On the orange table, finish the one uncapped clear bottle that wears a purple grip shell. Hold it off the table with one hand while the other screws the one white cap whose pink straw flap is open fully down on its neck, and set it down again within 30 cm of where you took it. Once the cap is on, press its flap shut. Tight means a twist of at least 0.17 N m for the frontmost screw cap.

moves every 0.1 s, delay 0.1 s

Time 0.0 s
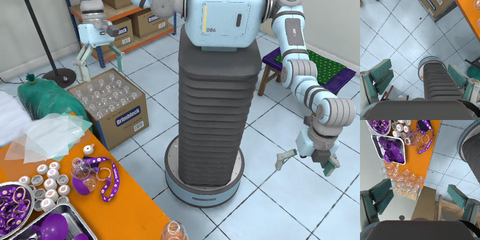C547 R442623411508590457561530573120e417572492 L584663357500600500400500504120e586624414

hold
R502501499500500499500
R509504496499502493500
R521508491498505484500
R534511485498509473500
R544510480498514462500
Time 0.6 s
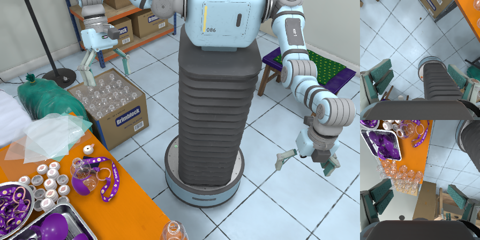C547 R448626408520587455569520569120e416574491 L584663357500600500400500504120e586624414

R551506476500521450500
R550500472503527440500
R538494468508533432500
R517492465513539426500
R492498462518546419500
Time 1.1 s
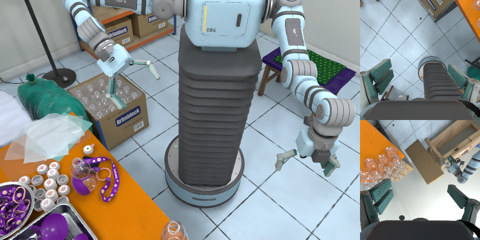C547 R471627395565544438571436528120e411592486 L584663357500600500400500504120e586624414

R463513465523550417500
R437538475526554417500
R423567495527556421500
R417592520527560424500
R423605546525561434500
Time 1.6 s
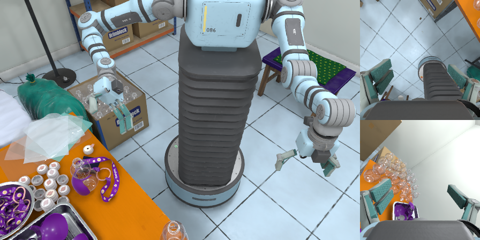C547 R444646383514511402434427483120e414627493 L583663357500600500400500504120e586624414

R434608567523561444500
R450596578520557456500
R465581581517552466500
R478562575514544476500
R488545564511536484500
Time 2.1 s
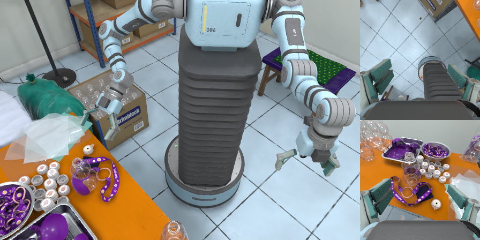C547 R416696419452558434418498558120e426644511 L583663357500600500400500504120e586624414

R495531549509527490500
R498517528506515495500
R499507511503507498500
hold
hold
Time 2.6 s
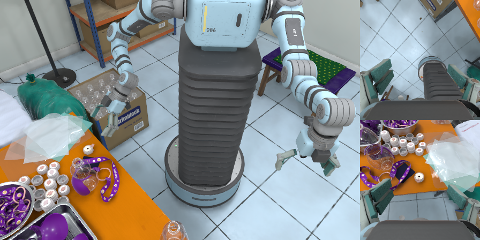C547 R414707436442570458442500581120e432649516 L584663357500600500400500504120e586624414

hold
R497506497500500500486
R492513494500500500462
R487520491
R484525488500499500460
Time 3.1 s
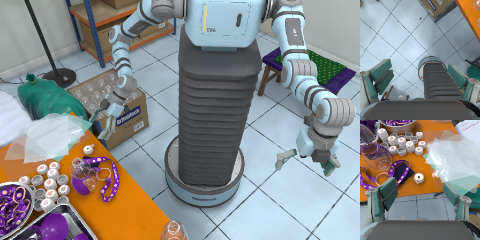C547 R412711435442570459442500581096e434652515 L584663357500600500400500504120e586624414

R483527487500499499474
R485525488500500499486
R487521490
R490516493
R492513495
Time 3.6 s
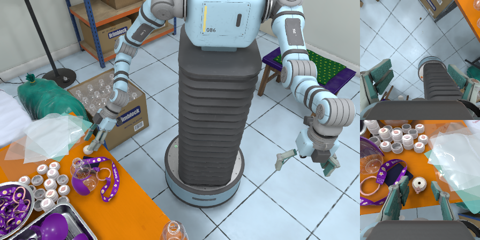C547 R403724428443571459442500581054e439660508 L583663357500600500400500504120e586624414

R494511496
R497505498
R499501500
R500500500500500500476
R500500500
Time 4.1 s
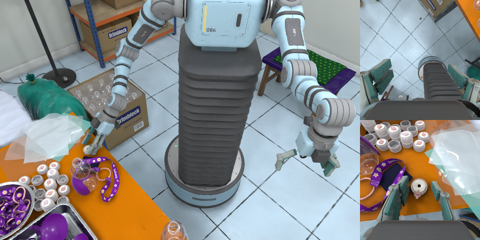C547 R401728427443571459442500581053e441662505 L584663357500600500400500504120e586624414

hold
hold
hold
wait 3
R499487500
R500473499
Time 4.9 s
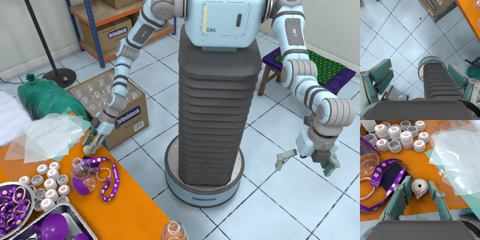C547 R401727427443571459442500581039e441662505 L584663357500600500400500504120e586624414

R502460492499499501500
R503452483498498503500
R505450475498497504500
R507451471497497504500
R507452469496497504500
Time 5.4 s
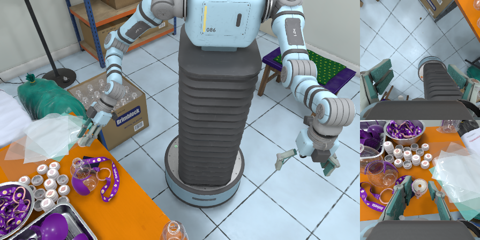C547 R403705419442568456439500579039e431653504 L584663357500600500400500504120e586624414

R507452468496496504500
R508456465497496504500
R509463462497496504500
R510479458496497504500
R511495457496498503500
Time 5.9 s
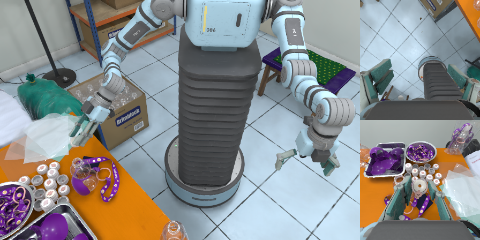C547 R407683401441562449434500575039e430654491 L583663357500600500400500504120e586624414

R511502462497498502500
R509503472498498502500
R505502486
hold
hold
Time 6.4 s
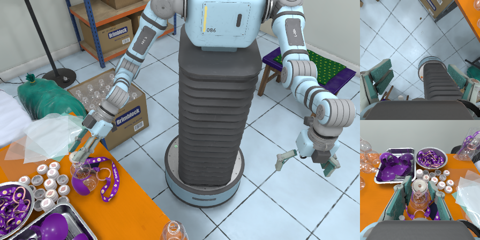C547 R411684386440559446433500574039e444664476 L584663357500600500400500504120e586624414

hold
hold
hold
hold
hold
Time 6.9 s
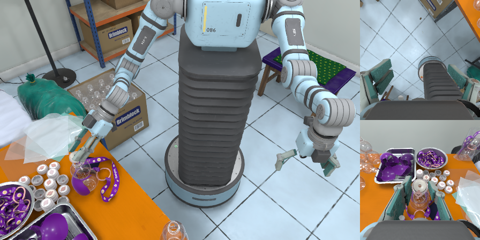C547 R411684387440559446433500574039e444664476 L584663357500600500400500504120e586624414

hold
R501501499501500499500
R502503497
R501505498
R501505499
R500504500
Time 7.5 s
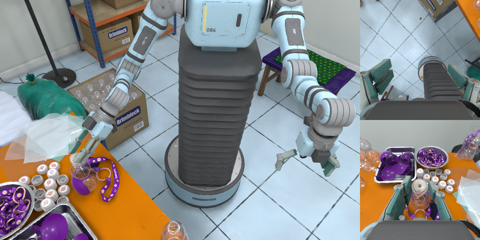C547 R412685386441560446433500574039e445665475 L584663357500600500400500504120e586624414

R500503500
R499502500501500499500
R499501499502500498500
R498502499503500496500
R498502499504500495500
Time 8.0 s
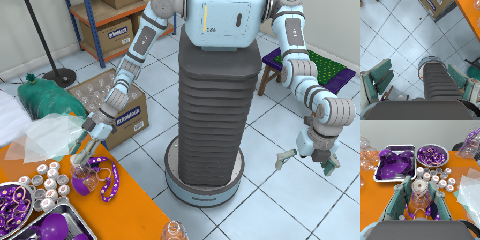C547 R411686385442562447433500574039e445665475 L584663357500600500400500504120e586624414

R499500500500500500500
hold
R500500500
hold
hold
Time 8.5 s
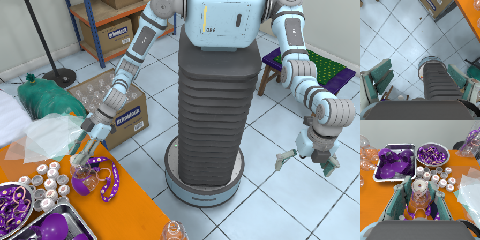C547 R411687385443563448433500574039e445664474 L583663357500600500400500504120e586624414

hold
hold
R500499500
R500498500
R501497501499500501500
R502497502497500503500
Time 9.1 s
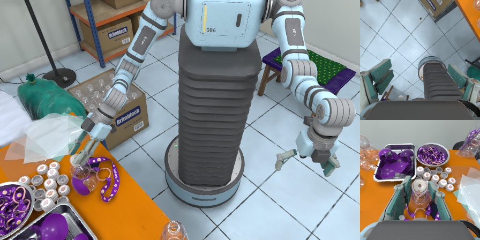C547 R411686385442563448433500574039e445664474 L583663357500600500400500504120e586624414

R502498501
hold
hold
hold
hold
R500501501
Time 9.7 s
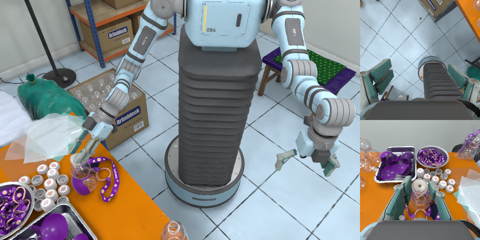C547 R412686386441560446433500574039e445665475 L584663357500600500400500504120e586624414

R500502501
R500502500
R499502499
R499502499501499499500
R499502499502499497500
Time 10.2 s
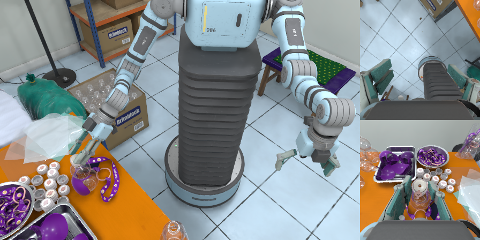C547 R411687386441560446433500574039e446665475 L584663357500600500400500504120e586624414

R499501499504500496500
R499501499505500495500
R499501499506500493500
R499502499505500494500
R499502500503500496500
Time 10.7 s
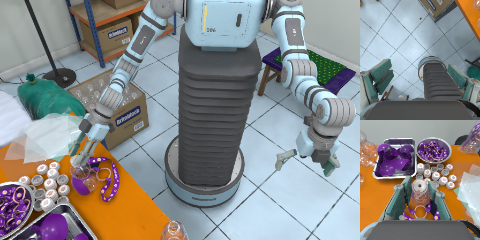C547 R411687385447570451432500574039e443662472 L584663357500600500400500504120e586624414

R499502500
hold
hold
hold
R500501500501500500539
hold
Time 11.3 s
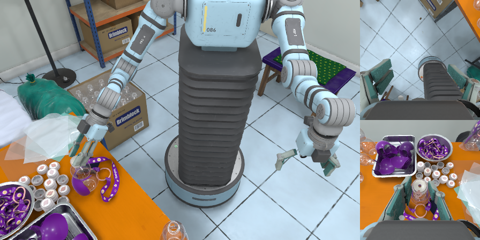C547 R411688385449571452432500574039e442661471 L584663357500600500400500504120e586624414

hold
hold
hold
hold
R500500500499500500522
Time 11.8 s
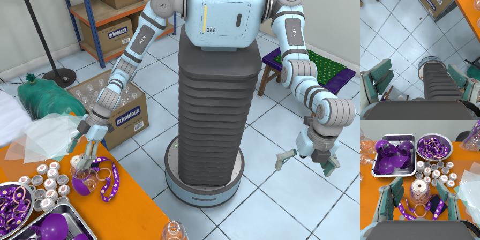C547 R411688385449572453432500574078e443661470 L584663357500600500400500504120e586624414

R500503500497500503500
R500508501494500506520
R500512501491500510500
R500515500489501513495
R500518500487501514500
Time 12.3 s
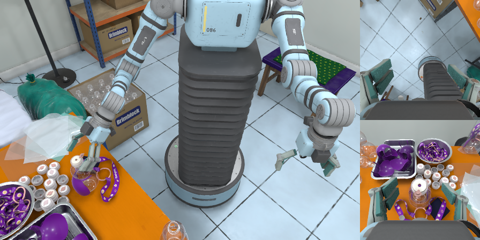C547 R410691385443563448432500574099e446665474 L583663357500600500400500504120e586624414

R499519499487500514492
R498521498487500514500
R497521498488500514495
R499517498491499511500
R501512498494499507500
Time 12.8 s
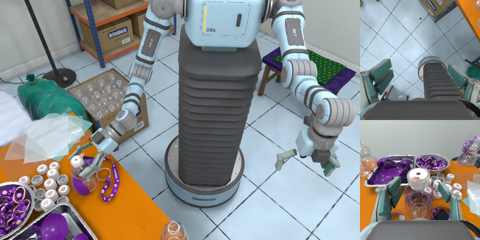C547 R409702384430534437434500575084e458671478 L584663357500600500400500504120e586624414

R501507499
hold
hold
hold
hold
R500500500500500500467
